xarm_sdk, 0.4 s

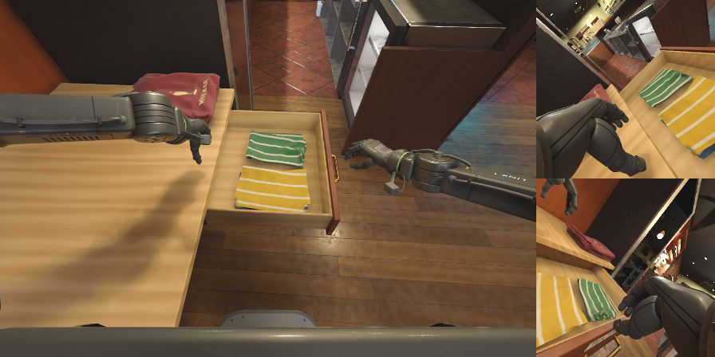R 534 -236 845, 32 33 -89, 77 45 45, 13, tips 13 27 105, 18 53 106, 3 53 106, -10 51 102, -23 54 92. L 517 165 912, 0 0 -100, -99 12 0, 57, tips 13 -5 105, 18 -74 105, 3 -74 105, -11 -74 102, -23 -76 91. Base. Head 0 54. Camera 126 -1 1333, 58 0 -81, 0 -100 0
right.set_servo_cartesian([533.9, -236.1, 844.6, 153.4, -6.1, 123.4])
right.set_gripper_position(140)
right.move_thumb(12.7, 26.8, 104.9)
right.move_index(17.7, 52.8, 105.7)
right.move_middle(3.3, 52.5, 105.6)
right.move_ring(-10.4, 51.4, 101.7)
right.move_little(-23.2, 54.1, 91.6)
left.set_servo_cartesian([516.5, 165.0, 911.8, -179.9, -0.1, -97.2])
left.set_gripper_position(601)
left.move_thumb(12.5, -4.6, 104.8)
left.move_index(17.9, -74.1, 105.4)
left.move_middle(3.1, -74.3, 105.3)
left.move_ring(-10.8, -74.2, 102.4)
left.move_little(-22.7, -75.6, 91.5)
base.move(0.0, 0.0, 0.0)
head.move(0.0, 54.4)

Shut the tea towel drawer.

right.set_servo_cartesian([524.5, -270.0, 786.3, 142.9, -4.1, 137.0])
right.set_gripper_position(0)
right.move_thumb(14.3, 45.3, 98.5)
right.move_index(16.7, 42.3, 102.1)
right.move_middle(3.3, 46.0, 103.0)
right.move_ring(-10.4, 45.3, 101.9)
right.move_little(-23.2, 47.4, 91.6)
left.set_servo_cartesian([497.0, 198.9, 924.3, -179.9, -0.1, -97.9])
left.set_gripper_position(612)
left.move_thumb(12.6, -4.8, 104.7)
left.move_index(17.9, -75.1, 105.4)
left.move_middle(3.1, -74.7, 105.4)
left.move_ring(-10.7, -74.4, 102.4)
left.move_little(-22.8, -76.3, 91.6)
base.move(-0.1, 0.0, 0.0)
head.move(-0.1, 54.4)
